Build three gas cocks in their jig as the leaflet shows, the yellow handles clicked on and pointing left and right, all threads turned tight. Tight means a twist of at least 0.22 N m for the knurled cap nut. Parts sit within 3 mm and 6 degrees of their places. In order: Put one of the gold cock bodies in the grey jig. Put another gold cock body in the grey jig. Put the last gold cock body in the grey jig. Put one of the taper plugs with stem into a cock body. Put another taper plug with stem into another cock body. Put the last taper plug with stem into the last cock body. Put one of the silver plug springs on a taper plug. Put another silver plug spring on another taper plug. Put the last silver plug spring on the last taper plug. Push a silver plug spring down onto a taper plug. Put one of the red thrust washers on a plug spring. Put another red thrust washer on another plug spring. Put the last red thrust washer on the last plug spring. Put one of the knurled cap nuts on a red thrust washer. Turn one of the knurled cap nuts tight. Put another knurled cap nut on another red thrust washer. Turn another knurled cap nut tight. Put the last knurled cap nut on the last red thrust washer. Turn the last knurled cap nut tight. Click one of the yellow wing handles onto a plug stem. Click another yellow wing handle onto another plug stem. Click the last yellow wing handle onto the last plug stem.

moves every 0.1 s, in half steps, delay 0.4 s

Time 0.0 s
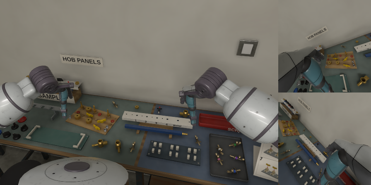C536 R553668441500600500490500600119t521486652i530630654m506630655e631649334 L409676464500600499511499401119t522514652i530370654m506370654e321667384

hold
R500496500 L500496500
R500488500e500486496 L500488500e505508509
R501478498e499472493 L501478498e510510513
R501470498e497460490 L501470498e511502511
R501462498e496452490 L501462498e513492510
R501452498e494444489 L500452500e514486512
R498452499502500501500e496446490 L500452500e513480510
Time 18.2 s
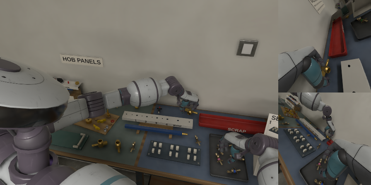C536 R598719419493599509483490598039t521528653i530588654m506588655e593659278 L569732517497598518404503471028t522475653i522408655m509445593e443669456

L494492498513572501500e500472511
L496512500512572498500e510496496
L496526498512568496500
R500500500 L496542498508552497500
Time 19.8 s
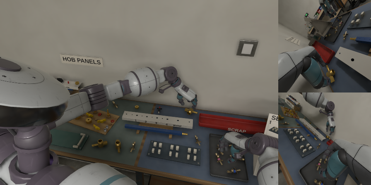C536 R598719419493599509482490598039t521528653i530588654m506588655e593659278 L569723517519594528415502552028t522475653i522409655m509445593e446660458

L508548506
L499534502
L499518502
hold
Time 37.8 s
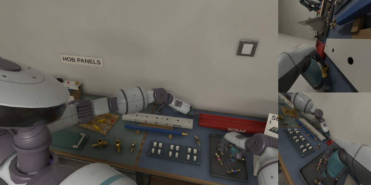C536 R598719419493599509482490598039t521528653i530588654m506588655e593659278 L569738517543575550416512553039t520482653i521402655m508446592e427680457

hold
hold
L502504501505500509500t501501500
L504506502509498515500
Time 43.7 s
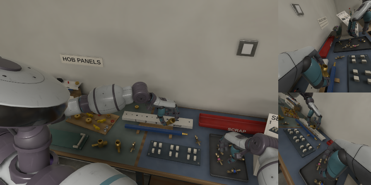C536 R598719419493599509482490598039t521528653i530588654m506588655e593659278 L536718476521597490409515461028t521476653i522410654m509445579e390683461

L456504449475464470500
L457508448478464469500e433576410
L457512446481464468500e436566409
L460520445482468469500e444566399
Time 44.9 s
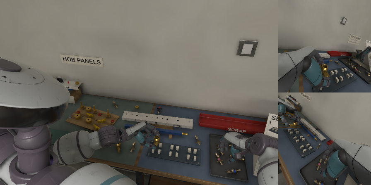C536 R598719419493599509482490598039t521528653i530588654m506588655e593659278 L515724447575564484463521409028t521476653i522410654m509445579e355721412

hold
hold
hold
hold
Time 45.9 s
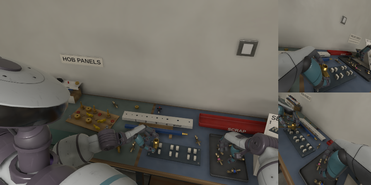C536 R598719419493599509482490598039t521528653i530588654m506588655e593659278 L515727446575564484463521409028t521476653i522410654m509445579e354723408

hold
hold
hold
L500500500
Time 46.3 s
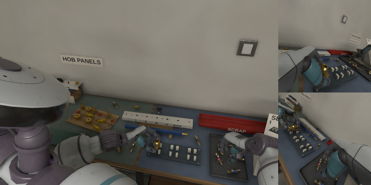C536 R598719419493599509482490598039t521528653i530588654m506588655e593659278 L516729446575564485464521409028t521476653i522410654m509445579e355724407

L500502500
L498506499
L498508499
L498510499
L500512500
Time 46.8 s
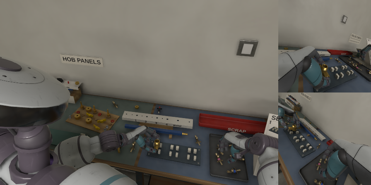C536 R598719419493599509482490598039t521528653i530588654m506588655e593659278 L516729446575564485464521409028t521476653i522410654m509445579e355724407

L500512500
L500512500
L500510500e497496503
L500510500e496496505
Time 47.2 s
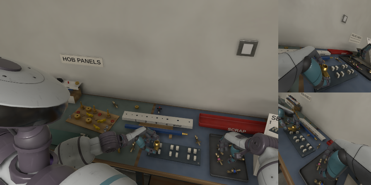C536 R598719419493599509482490598039t521528653i530588654m506588655e593659278 L516731446575564485464521409028t521476653i522410654m509445579e355724406

L499510502e497500501
L498514499e498504495
Le498502495
R500500500 L500500500500500500500
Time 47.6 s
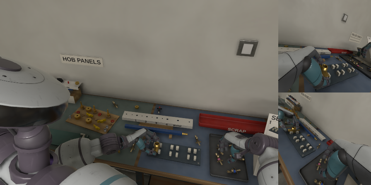C536 R598719419493599509482490598039t521528653i530588654m506588655e593659278 L516734446575564485464521409028t521476653i522410654m509445579e355724405

hold
hold
hold
hold
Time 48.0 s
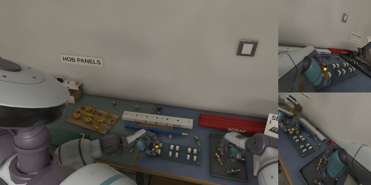C536 R598719419493599509483490598039t521528653i530588654m506588655e593659278 L516735446576564485464521409028t522475653i522410654m509445579e354725405

hold
R500496500
R500482500
R500468500
R500470500
R500484500
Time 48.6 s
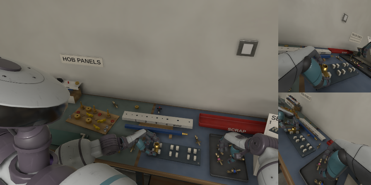C536 R598719419493599509482490598039t521528653i530588654m506588655e593659278 L516735446576564485464521409028t521476653i522410654m509445579e355725405

R500494500
hold
hold
hold
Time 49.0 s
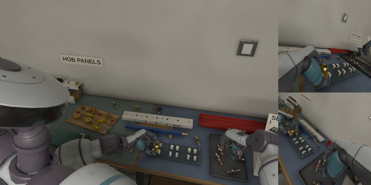C536 R598714419493599509483490598039t521528653i530588654m506588655e593658277 L516735446576564485464521409028t521476653i522410654m509445579e355725405

Rt500498501i500502501m500499499
Rt500490502i499512503m500490493
Rt500475502i496526502m501473473
Rt500466499i493531499m502468451
Rt500468497i493529496m502478452
hold
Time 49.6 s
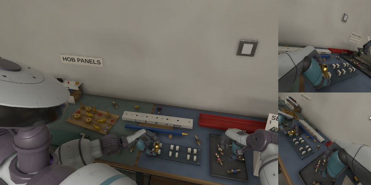C536 R598713419493599509483490598041t521527653i530590655m506587654e593657277 L516735446576564485464521409028t521476653i522410654m509445579e355725405

Rm501500485
Rm500500494
Rm500500495
Rm500500498
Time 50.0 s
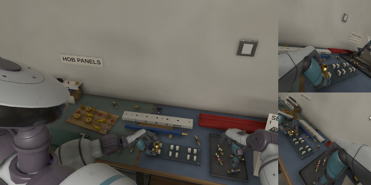C536 R598713419493599509483490598078t521491653i523625654m508554603e593657277 L516735446576564485464521409028t521476653i522410654m509445579e355725405

hold
hold
hold
hold
hold
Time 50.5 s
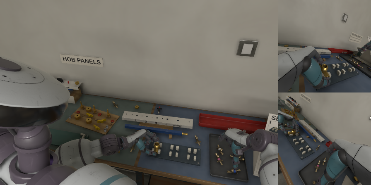C536 R598713419493599509483490598085t521486652i522629653m508554593e593657277 L516735446576564485464521409028t521476653i522410654m509445579e355725405

hold
R474500506500490500500i499495501 Lt502475494i504525494
R444500516498480499500t500504501i499490502 L500500500498502499500t501488498i502511498
R412500524498470499500t500507501i500487501 Lt500501500i500500501
R395500530499464497500t500510501i500488501 Li500499500
R384500530499460497500t500510500i500489500e500520554
R381500531499460497500t500511500i500490500e500520563 L501494498t500500499i500499500
R383498532498460499500t500511500i500489500e497524570 L500472500t500501500i500499500
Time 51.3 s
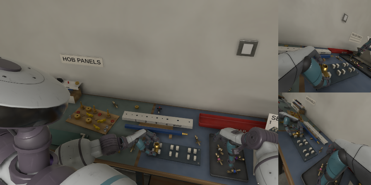C536 R590713421492599508473490596079t521488652i521622654m508554593e593659279 L516735446576563484464521409029t522476653i522409654m509445579e354724405

R383502532498460499500t500511500i500489500e493528575 L497446501t500506500i500495500m500501502
R383496532499460497500t500511500i500489500e489524580 L490414504501500503500i500493500m500501507
R381500531499460497500t500511500i501489500e485524585 L476400505502502505500i500495500
R381500531498460499500t500511500i500495500e483524590 L445412512504504512500m500500508
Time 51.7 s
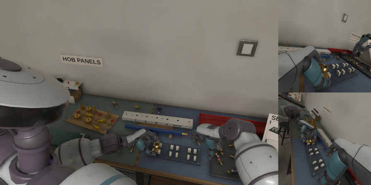C536 R566714427493600505447492585059t521501653i521607655m508554593e593663290 L516734446576563484464521409032t521478653i522407655m509445579e354724406

R383502532498460499500t500511500i500496500e479524593 L414440519505506519500m500500507
R381500531501458498500t500502500i500495500e474522595 L393462523506506522500m500500506
R381496531501458498500t501515498i503480496m500500497e468518599 L387470523508506523500
R381500531499460497500t500499500i500499500m500500501e463516601 L385478522510508523500t500499500m500500502
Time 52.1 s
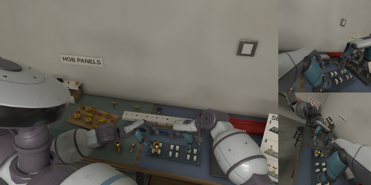C536 R542713433494600502425494566039t521515653i522594655m508554593e591668306 L513717447574565485463521410040t521483653i522401655m509446585e353720413

R384500530499460497500t500502500m500500501e459514604 L387480523509508525500
R383500532501460498500e453512604 L388480525507506525500
R384502530501460498500e447510604 L389482524507506525500
R391498529501464498500t500501500e445504598 L394482521509506521500e410350509
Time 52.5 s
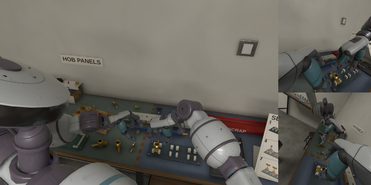C536 R517713440495600500409495541022t522526653i523582653m509554591e585673326 L490709451562577486456519412041t522484653i522401655m509446592e335702425

R398500527501466498500e443502591 L398484521509506521500e422348500
R411504522503470499500e447504578 L411486517508506518500
R426514517502474501500e451506562 L425486515507506516500
R439520516500478500500 L436488513505504515500
